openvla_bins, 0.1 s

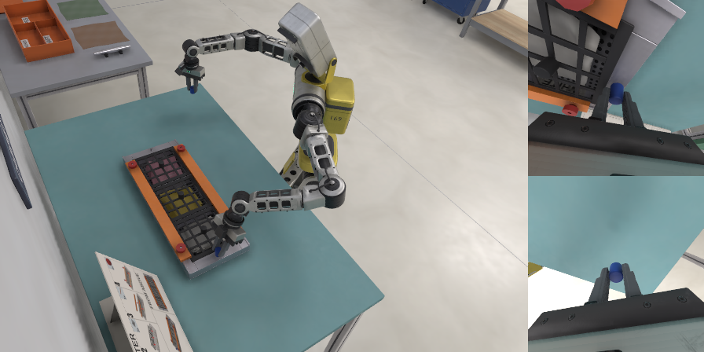R -337 -412 1918, -9 68 73, -93 -32 18, 23. L -154 253 1388, -39 81 44, 68 58 -45, 23. Base. Camera 1267, 9 -68 -73

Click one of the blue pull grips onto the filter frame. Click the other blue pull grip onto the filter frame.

128 128 128 128 128 128 22 128 129 129 128 128 128 22 128 128 128
